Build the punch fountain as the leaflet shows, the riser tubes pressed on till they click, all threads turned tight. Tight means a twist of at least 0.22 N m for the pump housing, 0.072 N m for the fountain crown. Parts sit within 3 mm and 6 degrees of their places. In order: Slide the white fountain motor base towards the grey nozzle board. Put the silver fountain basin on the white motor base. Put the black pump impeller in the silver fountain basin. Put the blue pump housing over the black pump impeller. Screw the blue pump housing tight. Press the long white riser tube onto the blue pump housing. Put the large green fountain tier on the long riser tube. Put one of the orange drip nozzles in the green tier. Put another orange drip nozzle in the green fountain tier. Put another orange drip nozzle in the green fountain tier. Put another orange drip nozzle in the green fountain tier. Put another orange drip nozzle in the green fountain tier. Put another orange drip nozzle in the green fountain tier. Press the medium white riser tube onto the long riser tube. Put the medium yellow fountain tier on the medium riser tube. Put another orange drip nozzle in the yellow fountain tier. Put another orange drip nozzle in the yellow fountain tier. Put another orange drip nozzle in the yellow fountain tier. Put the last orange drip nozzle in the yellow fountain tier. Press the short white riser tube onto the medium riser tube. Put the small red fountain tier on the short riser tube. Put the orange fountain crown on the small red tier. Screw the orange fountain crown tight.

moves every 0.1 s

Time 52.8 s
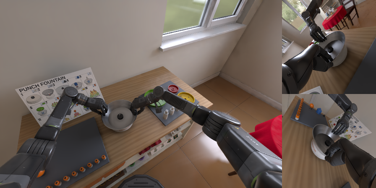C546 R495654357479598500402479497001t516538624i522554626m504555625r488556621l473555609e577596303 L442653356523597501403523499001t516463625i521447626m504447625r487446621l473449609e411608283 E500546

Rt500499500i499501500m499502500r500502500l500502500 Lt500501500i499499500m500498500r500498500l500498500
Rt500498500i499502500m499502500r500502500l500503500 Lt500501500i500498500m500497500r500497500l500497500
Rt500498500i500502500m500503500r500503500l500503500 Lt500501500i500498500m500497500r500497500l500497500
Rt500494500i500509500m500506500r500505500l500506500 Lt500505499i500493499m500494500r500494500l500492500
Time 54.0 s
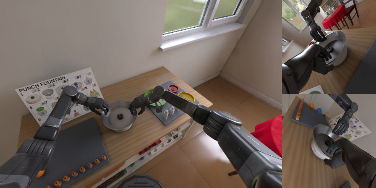C546 R496652357480598500402480498022t515528624i521565625m504566625r488566621l473568609e578595303 L441651356521598501402521498022t515472624i521435625m504435625r487434621l473432609e411608283 E500546

R510474500 L492475499
R510471500 L491471499
R507475499 L494475499
R504483499 L497483499
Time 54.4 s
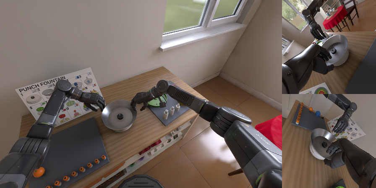C546 R499642357480598500402480498022t515528624i521565625m504566625r488566621l473568609e583591304 L438641356521598501402521498022t515471624i521435625m504435625r487434621l473432609e407606283 E500546

R502491499 L500491499
L501496499
hold
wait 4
L501499498
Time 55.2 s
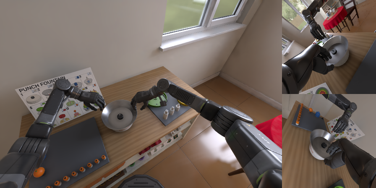C546 R499641357480598500402480498022t515528624i521565625m504566625r488566621l473568609e584590304 L438640356521598501402521498022t515471624i521435625m504435625r487434621l473432609e407605283 E500546

hold
hold
hold
B502496505
B506485518
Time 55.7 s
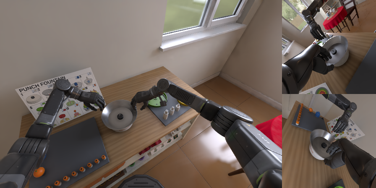C546 R500641357480598500402480498022t515528624i521565625m504566625r488566621l473568609e584590304 L438640356521598501402521498022t515471624i521435625m504435625r487434621l473432609e407605283 E500546

B512470536
B518458551
B521450559
B522448561
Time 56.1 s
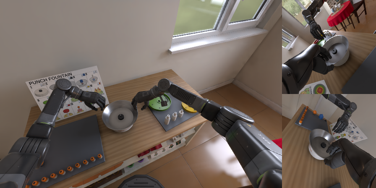C546 R501641358480598500402480498023t515528624i521565625m504566625r488566621l473568609e585591304 L439640356521598501402521498022t515471624i521435625m504435625r487434621l473432609e408605284 E500546

B521451558
B517461549
B512473534
B505488515
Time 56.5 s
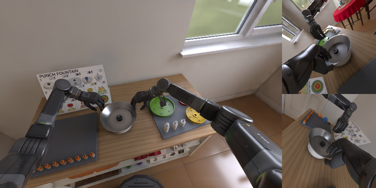C546 R498641357479598499402479498023t515528624i521565625m504566625r488566621l473568609e581590303 L437640355520598501402520498022t515471624i521435625m504435625r487434621l473432609e404605282 E500546

hold
hold
hold
hold
